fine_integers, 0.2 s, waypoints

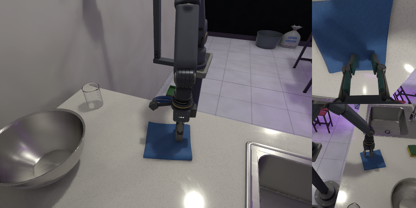R 537 51 928, 0 0 -100, -96 -28 0, 36. Camera 964 140 1413, -72 -30 -63, -37 93 -1
53657,5088,92802,25102,-18882,-23,3635

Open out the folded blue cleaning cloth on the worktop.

51762,6419,92602,24514,-19640,-23,3633
